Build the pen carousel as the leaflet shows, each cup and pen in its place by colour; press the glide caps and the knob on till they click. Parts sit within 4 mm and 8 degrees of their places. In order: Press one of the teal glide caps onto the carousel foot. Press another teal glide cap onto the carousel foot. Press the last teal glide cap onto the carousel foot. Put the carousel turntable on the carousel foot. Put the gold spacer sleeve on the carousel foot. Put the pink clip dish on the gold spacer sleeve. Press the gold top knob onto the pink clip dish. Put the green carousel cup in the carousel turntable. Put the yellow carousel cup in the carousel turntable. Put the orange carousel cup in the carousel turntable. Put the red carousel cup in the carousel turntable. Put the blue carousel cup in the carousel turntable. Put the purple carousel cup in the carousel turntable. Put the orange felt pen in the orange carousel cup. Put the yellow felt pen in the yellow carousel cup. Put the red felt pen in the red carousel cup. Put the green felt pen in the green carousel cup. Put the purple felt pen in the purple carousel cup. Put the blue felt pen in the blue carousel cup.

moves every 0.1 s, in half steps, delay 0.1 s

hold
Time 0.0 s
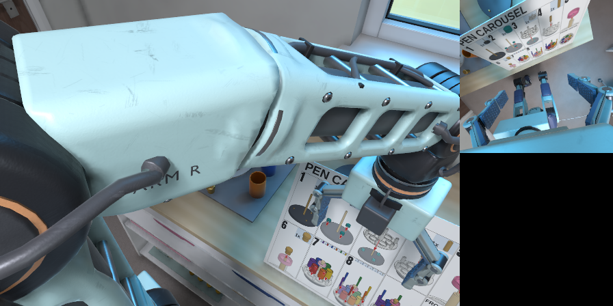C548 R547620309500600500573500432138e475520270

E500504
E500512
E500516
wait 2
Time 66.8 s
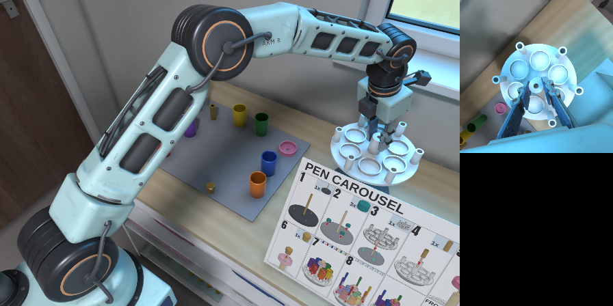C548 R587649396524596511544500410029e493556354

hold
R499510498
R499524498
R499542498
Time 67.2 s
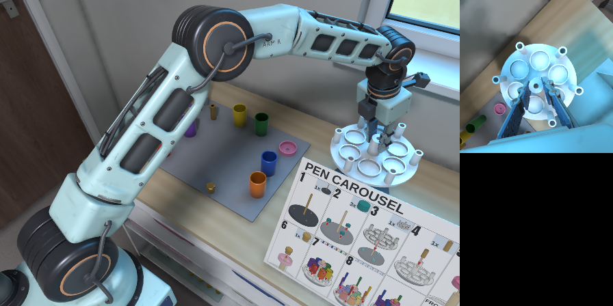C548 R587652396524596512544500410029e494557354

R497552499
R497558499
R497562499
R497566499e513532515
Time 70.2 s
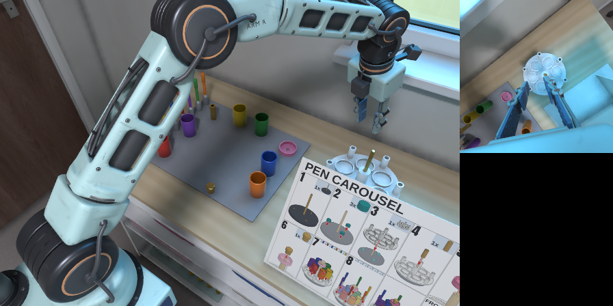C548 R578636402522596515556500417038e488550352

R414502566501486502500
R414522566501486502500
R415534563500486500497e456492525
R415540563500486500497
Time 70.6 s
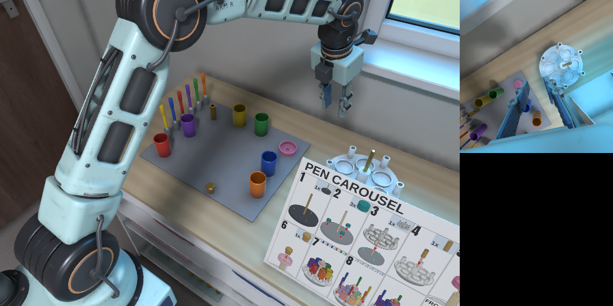C548 R560637416520597517565500424038e478545355

R413540564500484500497
R418540561500484500500
R416540562501486502500
R415540563501486502500
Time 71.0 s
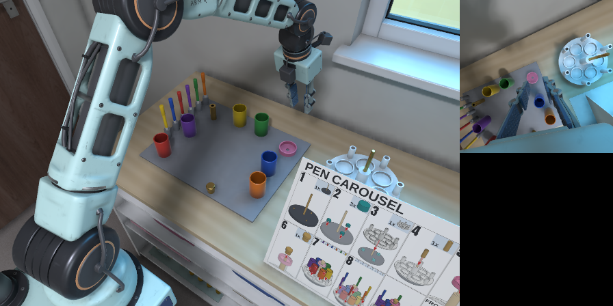C548 R541646429518597519573500432035e470545360

R416538562500486500497
R416540562500484500500
R416540562500484500500
R416540562500486500500
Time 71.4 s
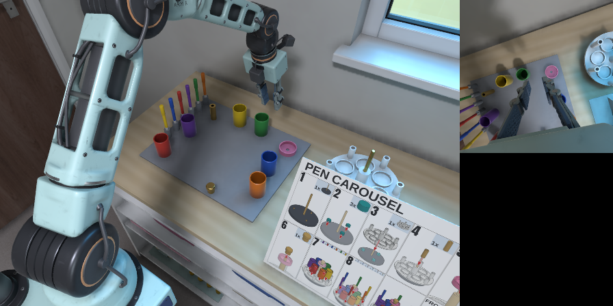C548 R523655443516597520580500440032e464547366

R416538562500486500500
R416540562501486502500
R416540562501488502500
R418538561500488500500
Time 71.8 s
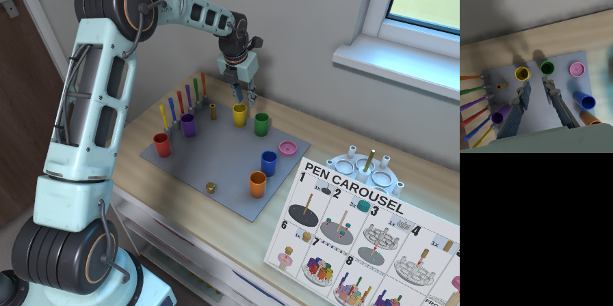C548 R502664458513597522586500449032e456555375

R414540561500488500500
R415540560502490499500
R420538560503490501500
R433530548e468540527
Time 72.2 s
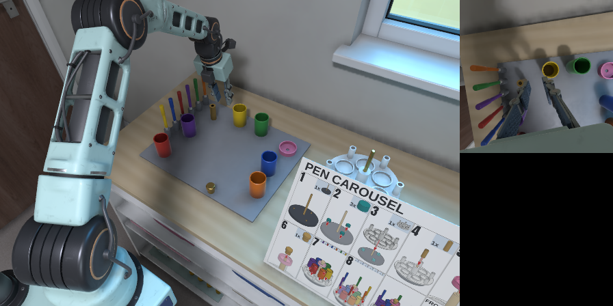C548 R486672470512597523590499456032e451561381

R455522533500496500500
R475512520
hold
hold
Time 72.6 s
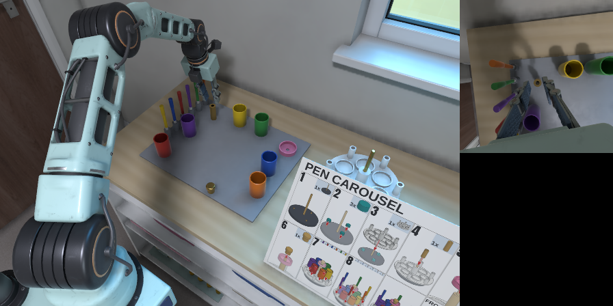C548 R478676476511597523591499458032e445569385

hold
R500528500
R500556500
R500558500
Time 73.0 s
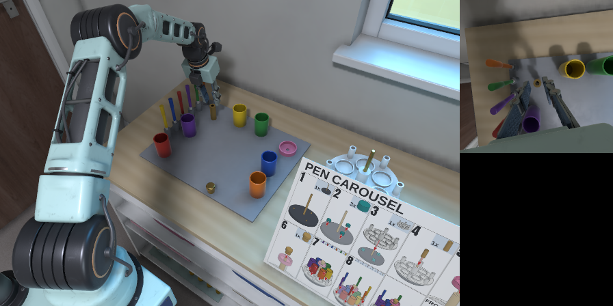C548 R478680476511597523591500458032e446570386

R500540500501500502484
R500520500
R503508501
hold
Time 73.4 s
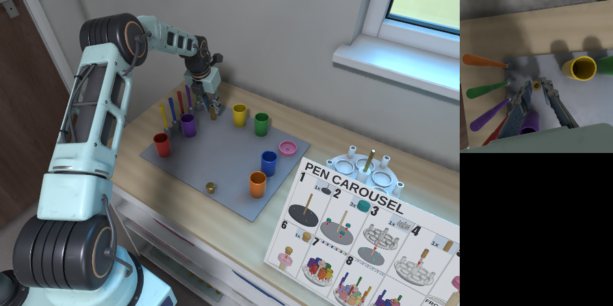C548 R478688476510597523591500458021e447575388

hold
hold
hold
R500474500
R502442499
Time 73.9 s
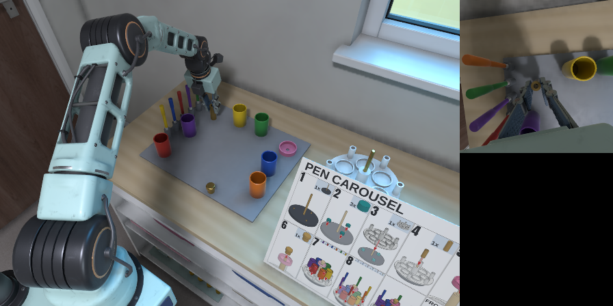C548 R478687476510597523591501458020e447575388

R510414490499502498500
R525408480499504498500
R547418466500508500500
R568434451500510500500
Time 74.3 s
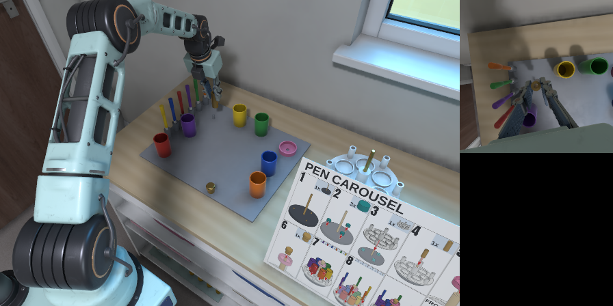C548 R482669473512596524590500456020e447565383

R580452443498510501500
R583462441498510501500
R585472440500512500500
R588476438500512500500
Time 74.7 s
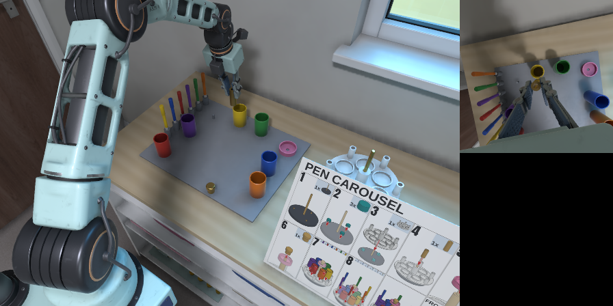C548 R499659461513597523586500450020e453555375

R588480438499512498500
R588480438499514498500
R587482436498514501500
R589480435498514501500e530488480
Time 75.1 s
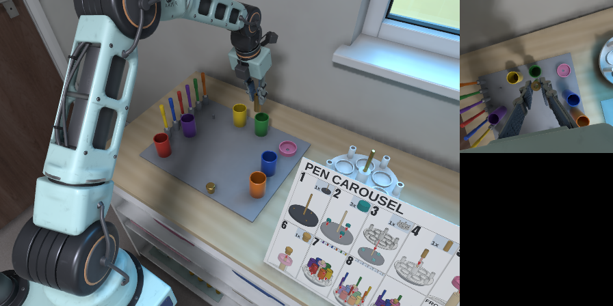C548 R518655447515596521581500441020e460549369

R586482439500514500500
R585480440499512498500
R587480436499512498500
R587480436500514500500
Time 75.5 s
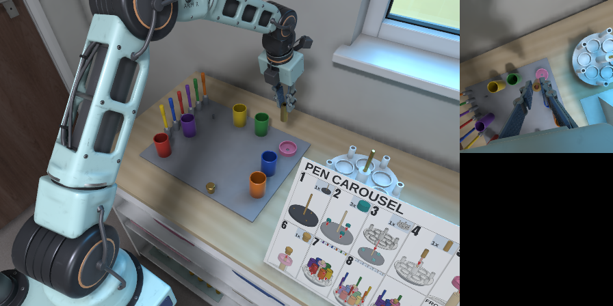C548 R539650432517597519574500433015e469547363

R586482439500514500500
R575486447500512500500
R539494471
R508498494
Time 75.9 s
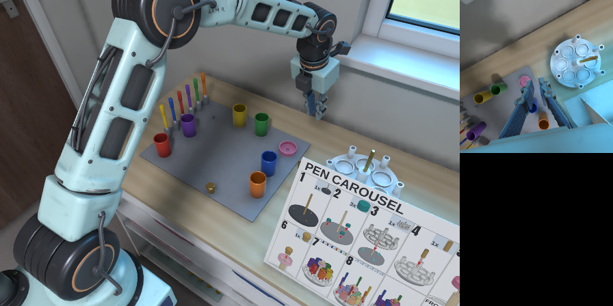C548 R554647421518597518569501427016e476547359

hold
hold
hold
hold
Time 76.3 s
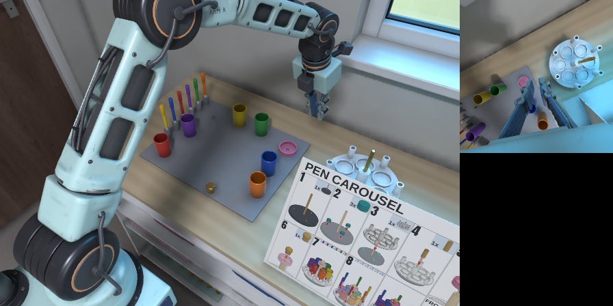C548 R554647421519597518569500427016e476547359

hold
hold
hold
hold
